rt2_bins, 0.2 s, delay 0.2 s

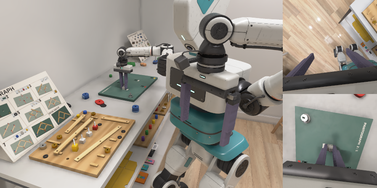R 61 -689 817, 0 0 -100, 53 -85 0, 21. L 349 268 1107, 0 0 -100, 0 -100 0, 128. Base. Camera 755 585 1442, -50 -75 -43, -83 56 -2

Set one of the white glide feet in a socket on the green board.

0 128 128 128 128 128 128 192 128 128 128 128 128 128 0 128 128 128
